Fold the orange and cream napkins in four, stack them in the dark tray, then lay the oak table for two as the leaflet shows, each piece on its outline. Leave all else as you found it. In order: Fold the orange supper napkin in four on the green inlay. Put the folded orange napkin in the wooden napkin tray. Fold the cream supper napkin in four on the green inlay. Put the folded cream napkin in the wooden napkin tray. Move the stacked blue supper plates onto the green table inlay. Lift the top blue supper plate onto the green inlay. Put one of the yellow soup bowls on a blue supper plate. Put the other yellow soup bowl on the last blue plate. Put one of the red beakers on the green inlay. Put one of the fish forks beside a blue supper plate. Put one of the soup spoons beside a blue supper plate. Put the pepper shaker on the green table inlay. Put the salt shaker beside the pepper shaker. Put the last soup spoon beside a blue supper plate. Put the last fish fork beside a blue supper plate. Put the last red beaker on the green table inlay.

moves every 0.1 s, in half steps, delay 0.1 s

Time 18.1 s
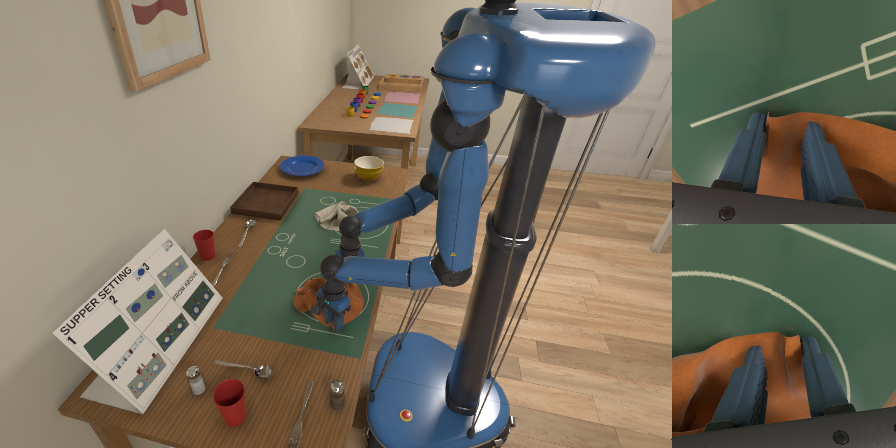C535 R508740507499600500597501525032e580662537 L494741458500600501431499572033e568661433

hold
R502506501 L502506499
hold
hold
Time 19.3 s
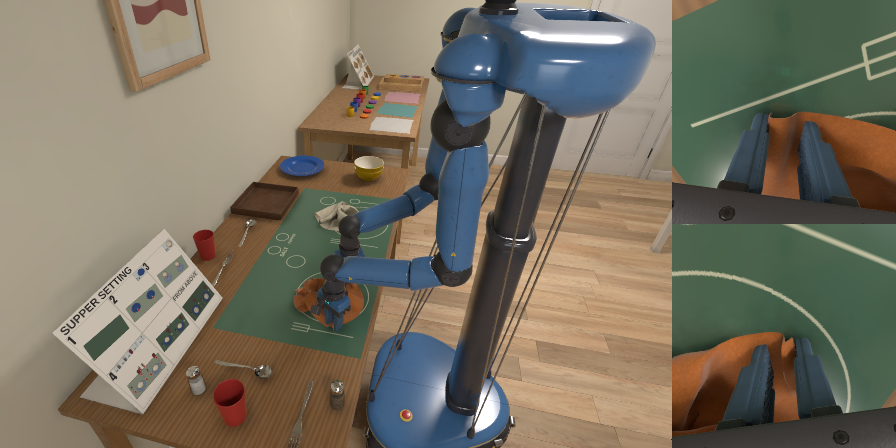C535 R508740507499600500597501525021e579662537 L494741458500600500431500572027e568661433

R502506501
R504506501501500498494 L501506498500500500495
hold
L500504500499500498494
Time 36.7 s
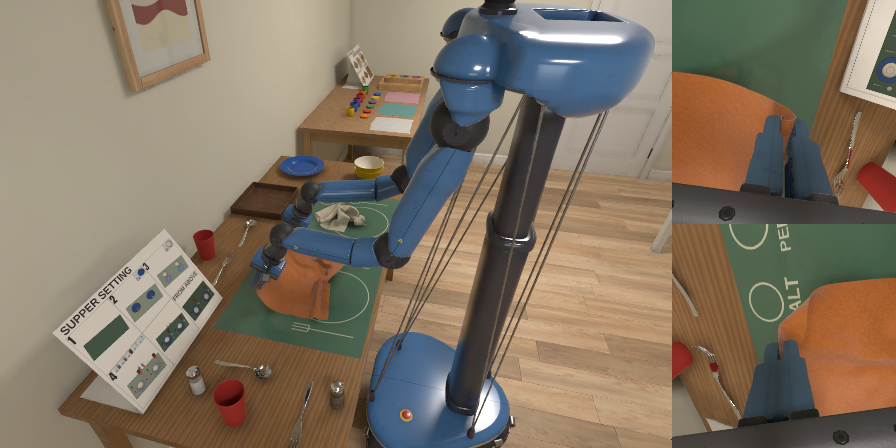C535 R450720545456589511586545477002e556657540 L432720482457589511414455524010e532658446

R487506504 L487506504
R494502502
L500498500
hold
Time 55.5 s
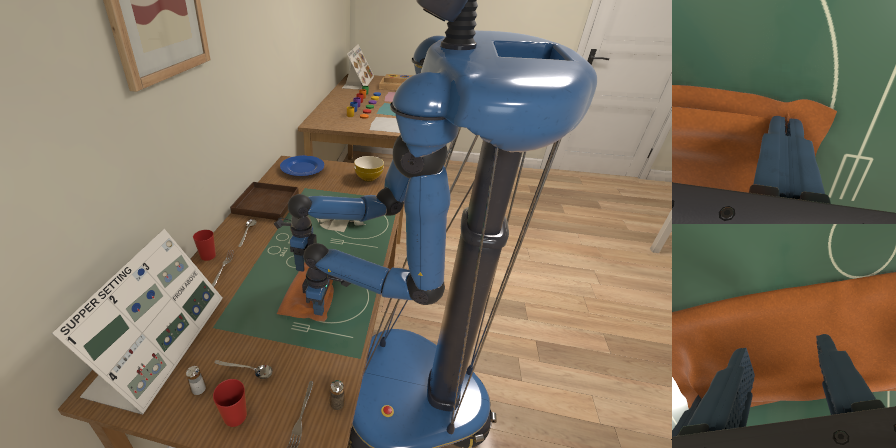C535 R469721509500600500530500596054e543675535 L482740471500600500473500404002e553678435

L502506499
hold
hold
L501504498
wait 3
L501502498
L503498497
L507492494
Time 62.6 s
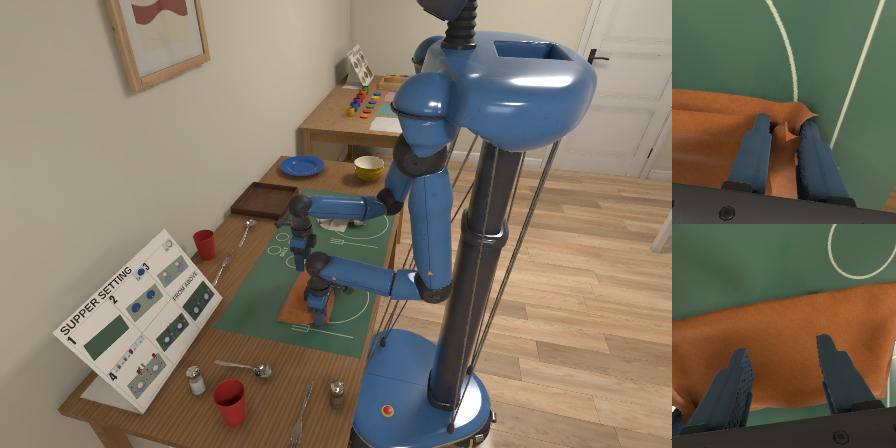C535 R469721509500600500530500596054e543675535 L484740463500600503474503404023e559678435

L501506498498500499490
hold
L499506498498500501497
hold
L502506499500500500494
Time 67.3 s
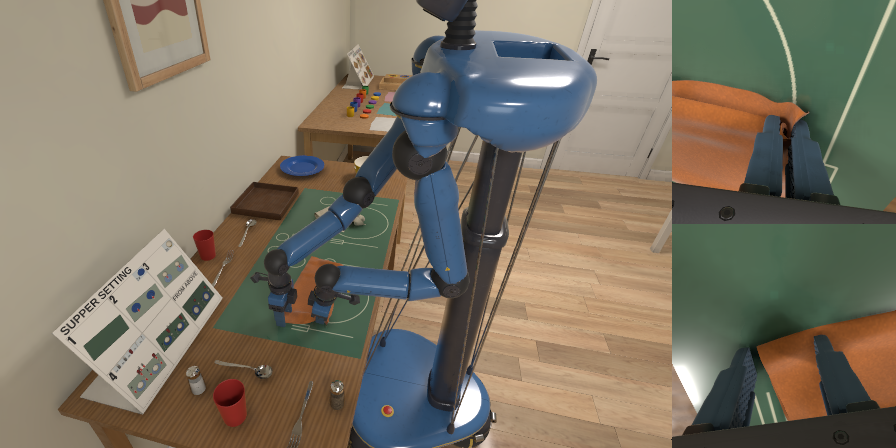C535 R455741466501600502526498597050e514650506 L484739463488596525473521406011e569675437

R501508502 L500500500
hold
R500506500
hold
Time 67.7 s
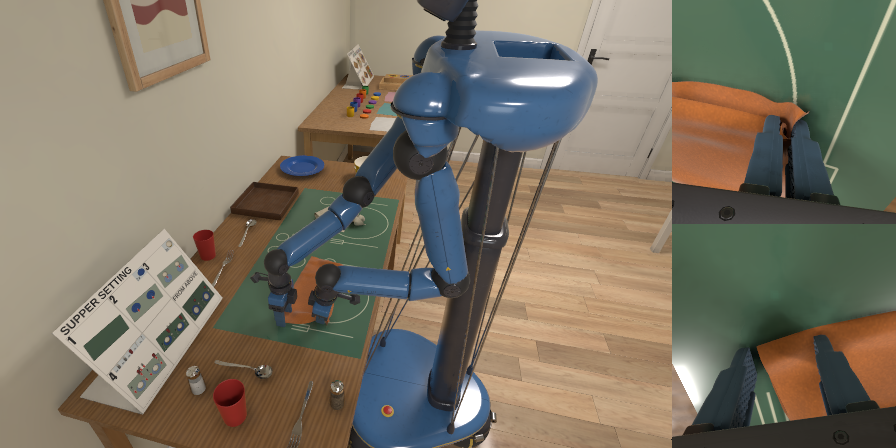C535 R455741466501600502526498597050e514649506 L484739463488596525473521406011e570675437

hold
R500504500500500500490
hold
hold
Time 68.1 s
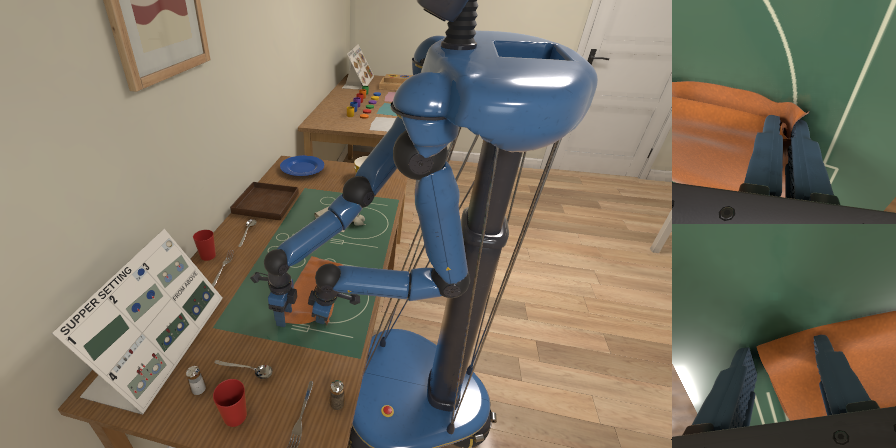C535 R455741466501600502526498597050e514649506 L484739463488596525473521406011e570675437

hold
hold
R500504500500500500500
R502506499
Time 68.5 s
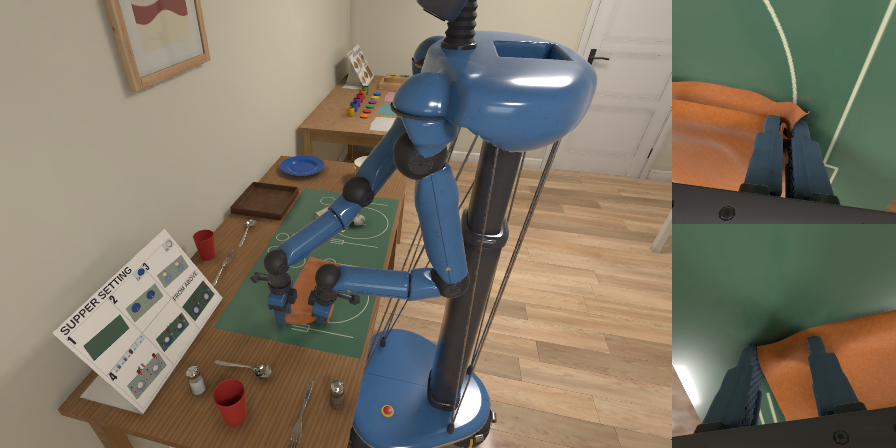C535 R455741466501600503526497597040e514649506 L484739463488596525473521406011e570675437

hold
R502506499500500500490
hold
hold
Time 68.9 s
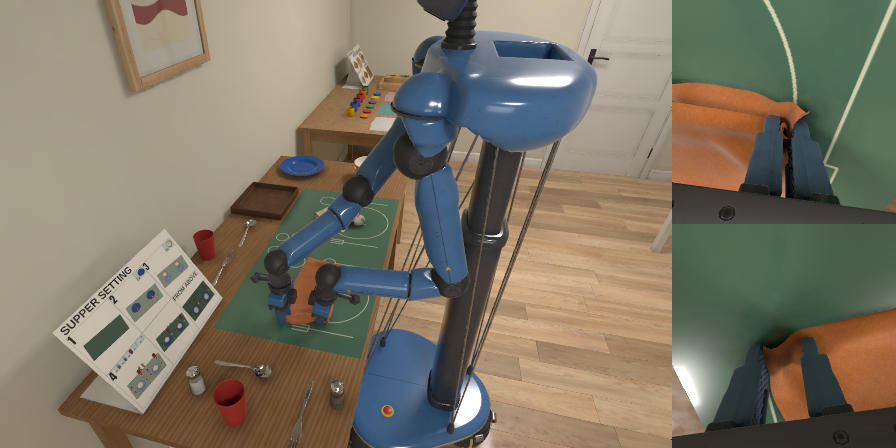C535 R455741466501600503526497597030e514649506 L484739463488596524473521406011e570675437

hold
R502506501498500501490
hold
R501508502500500500497
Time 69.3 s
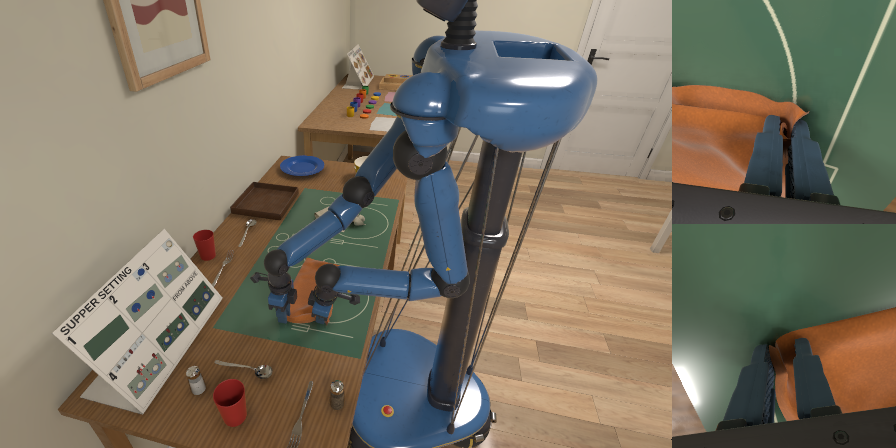C535 R455740466500600503526497597020e514649506 L484739463488596525473521406011e570675437

R500508500500500500490
R502506499
R502506499500500500497
hold
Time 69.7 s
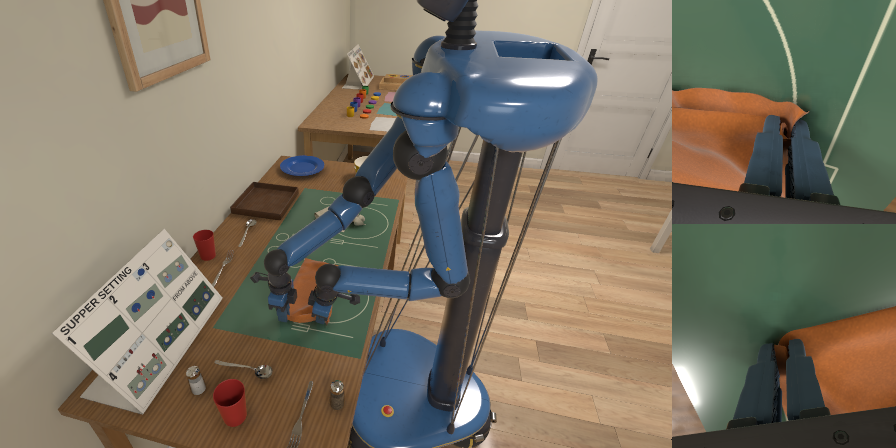C535 R455740466500600503526497597010e514649506 L484739463488596525473521406011e570675437

R502508501
hold
R502508501500500500495
hold
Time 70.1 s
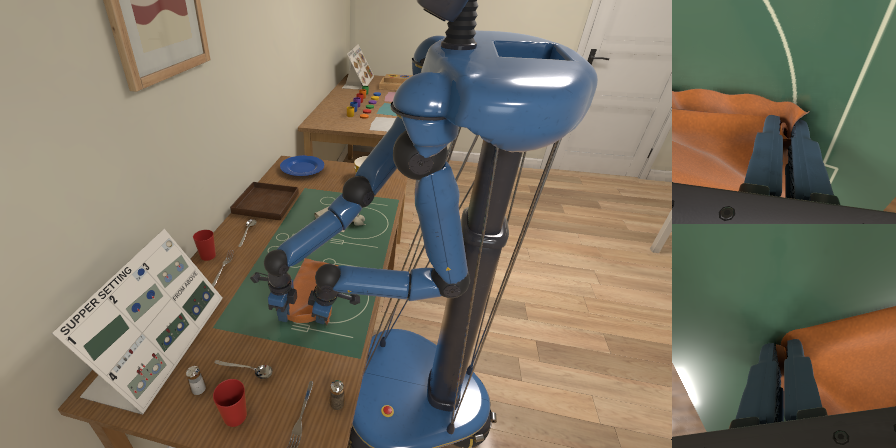C535 R455740466500600503526497597004e514649506 L484739463488596525473521406011e570675437

hold
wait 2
R502506501500500500490
hold
hold
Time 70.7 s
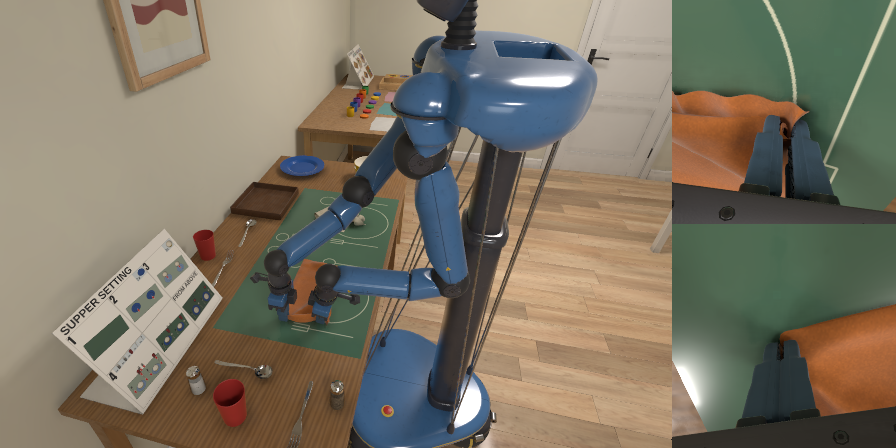C535 R455740465500600503526497597003e514649506 L484739463488596525473521406011e570675437

hold
R502502506498500501500 L501494502
R503494510499500502500 L499486504499500502500
R502478516498502509500 L500476508500502506500
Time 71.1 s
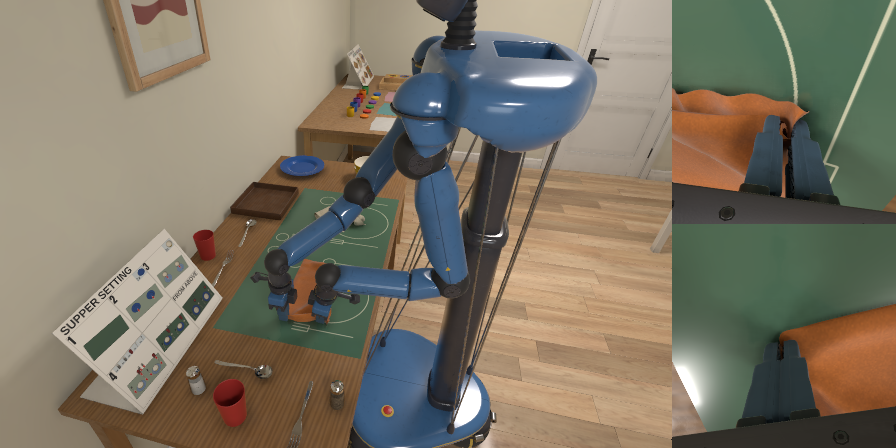C535 R455740466500600502526498597003e515650507 L484738463488596524473520406011e570675437

R501464520497502511500 L501468512501502510500
R503460524497502511500 L502462514499500513500
R503458524497502513500 L502460514499500511500
R501458525497502513500 L499460513501502510500
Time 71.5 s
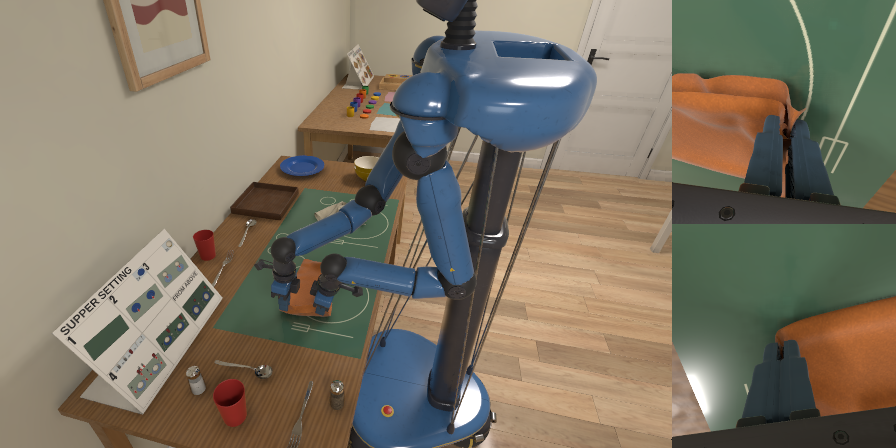C535 R455732471491600500527502596003e524661514 L484731466481595524471517406011e573673434

R499458525497502513500 L497462513501502510500
R499460525497504513500 L497462513499500511500
R501460527497506513500 L497460511499502513500
R502458529495510512500 L497460511497508513500
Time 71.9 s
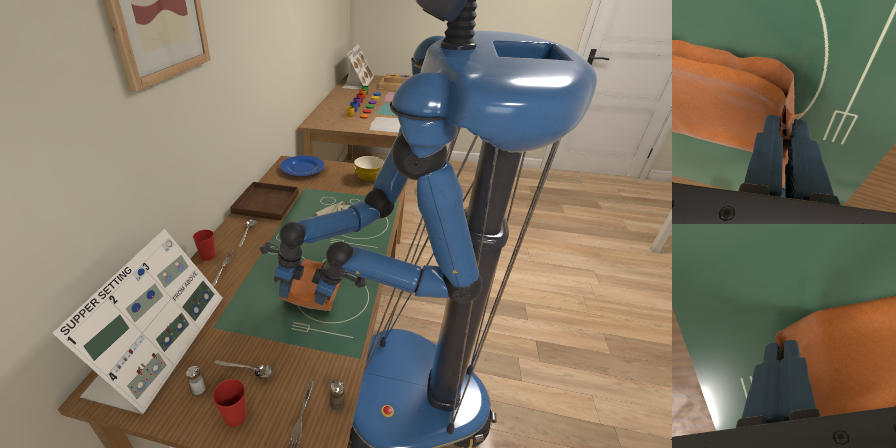C535 R455723476481598498529507595003e532668520 L484722468473593524468515406011e575672430

R500458529495514512500 L497460511494514514500
R497460528495516512500 L495460512494516514500
R498462530495518512500 L491460511494514514500
R498460532495518514500 L489460511494514514500
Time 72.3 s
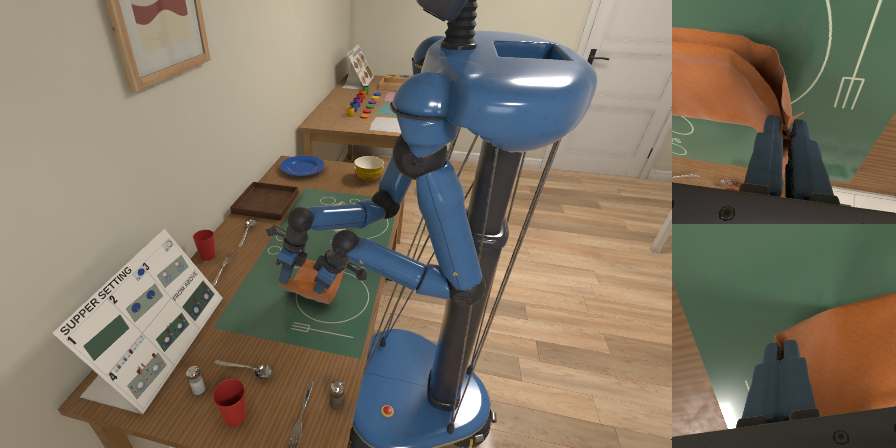C535 R455714483472596497538514591003e538672525 L483713471465591523458507410011e576671427

R498460532495518514500 L489460513494516514500
R498462532495518512500 L489460513492516515500
R498462530495518512500 L487460514492514515500
R496462532495518512500 L485462513494514514500
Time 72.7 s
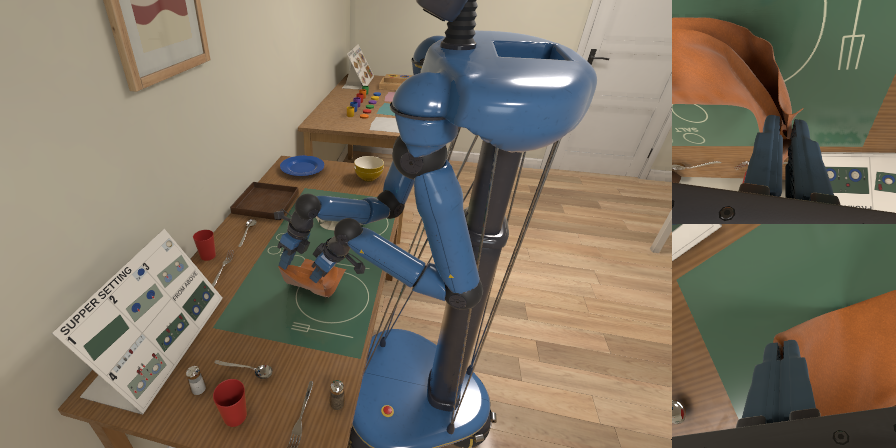C535 R455706489463593497548521585003e542674529 L480705473459588522448498414011e573672424

R496462532495518512500 L485462513494514514500
R498464530495518512500 L485462514492516515500
R498466530495518512500 L485464514489516513500
R498466530492518510500 L487466514487516512500
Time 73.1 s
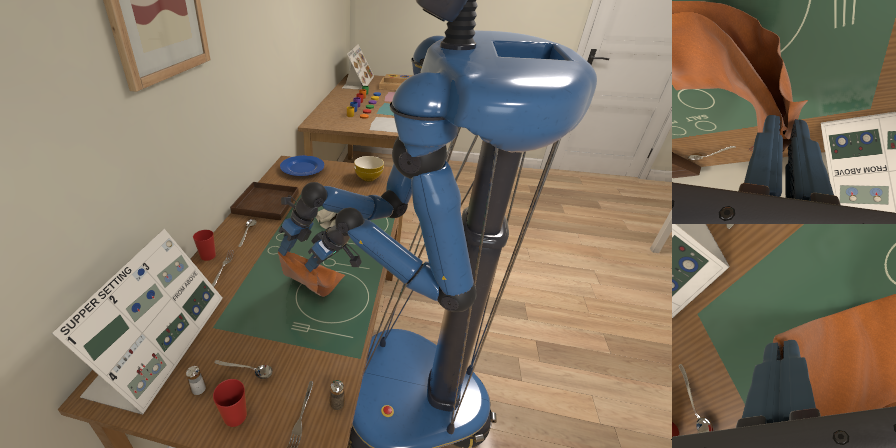C535 R454697496453589500558531576003e546675532 L476696477451584522439485422011e569673423

R500466529492518510500 L485466513484516511500
R500468529492520510500 L483466513484514511500
R497468528492520510500 L483468513484514511500
R499468527492520510500 L483468515482516511500
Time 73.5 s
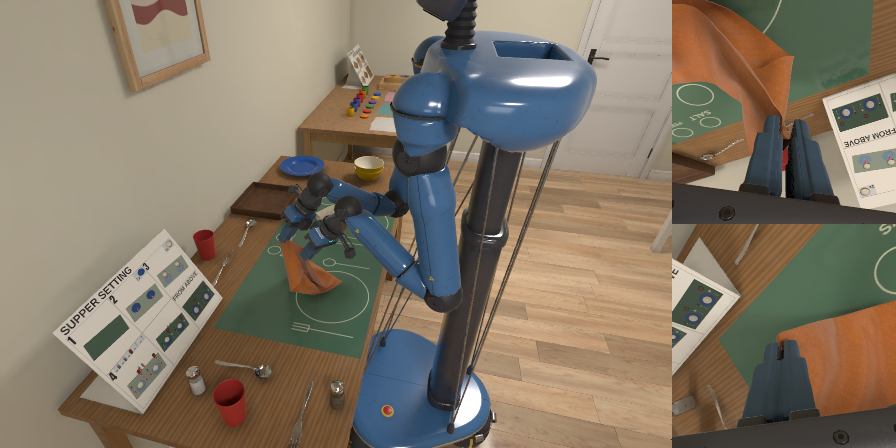C535 R454689503447585501565540565003e548676534 L473688480446582519432471433011e562676425

R500468529492520508500 L481468516482516511500
R500470529492520508500 L480468516484516511500
R500470529492520510500 L478468517484516511500
R499468527492518510500 L478470517482516511500
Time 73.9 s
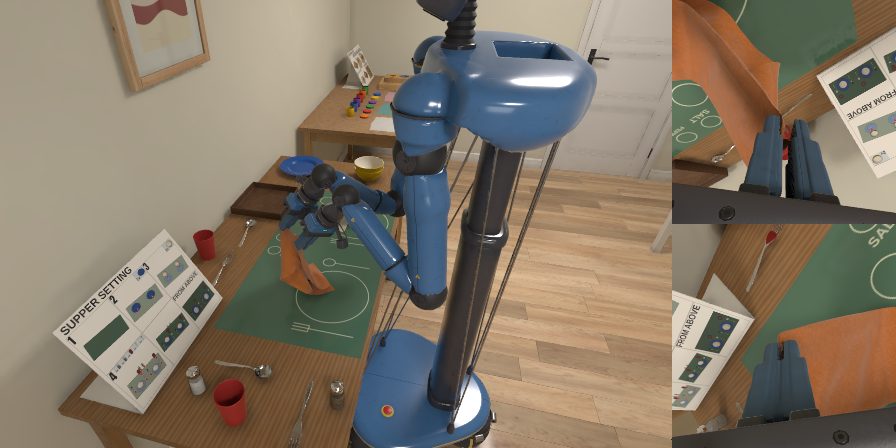C535 R454682509441581505571549551003e549677535 L469681483442580515427457447011e554678430

R499468527492518510500 L478470519482516511500
R500470529492520510500 L478468519484516511500
R498470530492520508500 L478468519484516511500
R497470528490520509500 L477470521484516511500
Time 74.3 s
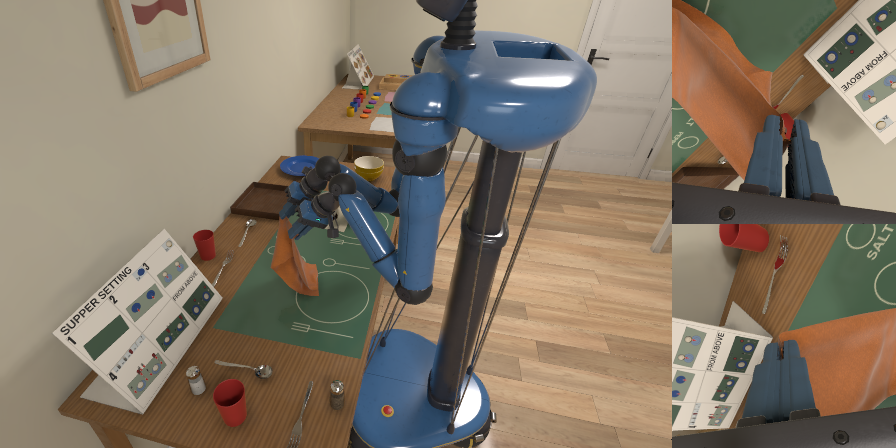C535 R454675516436576509573557537003e551677537 L463674487437576513426445462011e546679436

R497470528490520509500 L475470521484516511500
R498470530490518509500 L475468523486516510500
R498470530488518510500 L476468525488518510500
R497468528488518510500 L474470526488518510500
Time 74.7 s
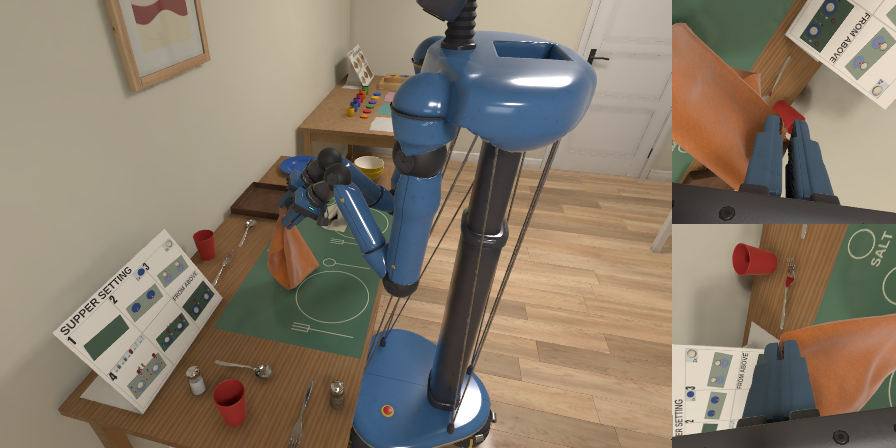C535 R453669521433573512574563524003e550677537 L459668492433573512426436477011e539680443

R497468528488518510500 L474470526488516510500
R495470528488518510500 L473470528488518510500
R495470528488518510500 L471470529488518510500
R496470530486518510500 L471470529488518510500
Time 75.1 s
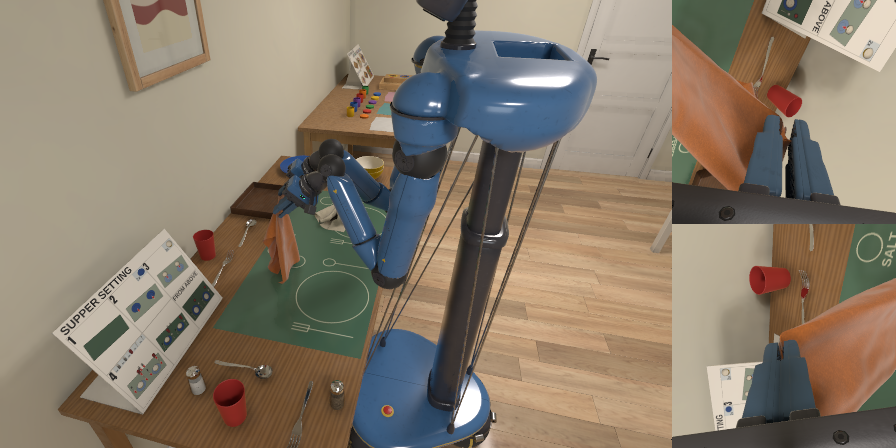C535 R452662529429569515570571505003e548677538 L452661499429569515430429495011e532679450

R496472530488518510500 L471470531488518510500
R495472528488516510500 L471472531488516510500
R494474524490516509500 L473474530490516509500
R495480520491512507500 L479480522492512508500
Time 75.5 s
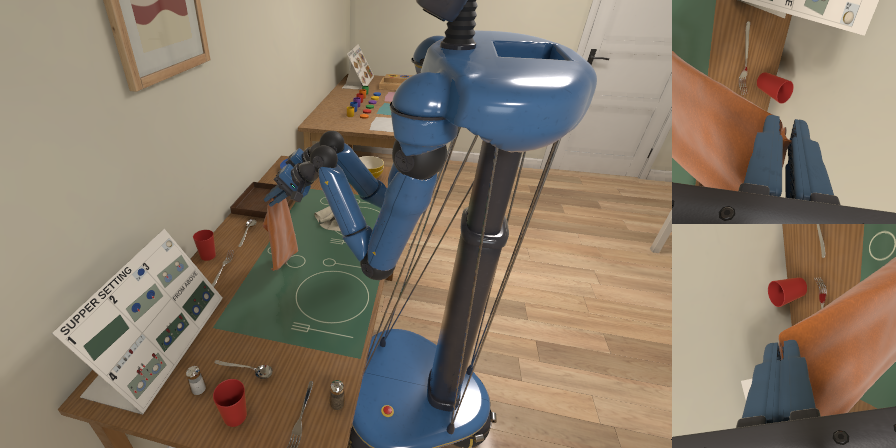C535 R451655535427565518565576489003e546676538 L445654505427566518435425511011e525677457

R497486511495508504500 L487486514495506505500
R499494504
L498498501500502500500
hold
